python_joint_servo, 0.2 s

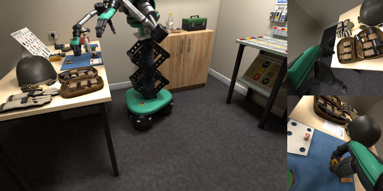R joints 97 16 -112 67 120 -36 -34, 577 48 821, -1 0 -100, 33 95 0, 17, tips 15 32 124, 24 62 125, 6 66 125, -10 43 56, -22 42 51. L joints -12 54 56 133 54 -106 33, 346 478 1032, 0 1 -100, -85 -53 -1, 96, tips 15 12 123, 21 -106 124, 4 -106 125, -12 -107 122, -28 -104 102. Torso joints 231. Base. Camera 388 1541 1207, -19 -84 -51, -97 25 -5
right.servo_j([1.689, 0.272, -1.955, 1.171, 2.086, -0.628, -0.601])
right.gripper.move(0.017)
right.move_thumb(0.015, 0.032, 0.124)
right.move_index(0.024, 0.062, 0.125)
right.move_middle(0.006, 0.066, 0.125)
right.move_ring(-0.010, 0.043, 0.056)
right.move_little(-0.022, 0.042, 0.051)
left.servo_j([-0.212, 0.942, 0.985, 2.329, 0.940, -1.844, 0.580])
left.gripper.move(0.096)
left.move_thumb(0.015, 0.012, 0.123)
left.move_index(0.021, -0.106, 0.124)
left.move_middle(0.004, -0.106, 0.125)
left.move_ring(-0.012, -0.107, 0.122)
left.move_little(-0.028, -0.104, 0.102)
torso.move(0.231)
base.move(0.000, 0.000, 0.000)

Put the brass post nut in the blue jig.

right.servo_j([1.807, 0.229, -2.188, 1.289, 1.918, -0.386, -0.084])
right.gripper.move(0.002)
right.move_thumb(0.014, 0.044, 0.120)
right.move_index(0.023, 0.056, 0.124)
right.move_middle(0.006, 0.059, 0.123)
left.servo_j([-0.213, 0.941, 0.985, 2.329, 0.939, -1.843, 0.579])
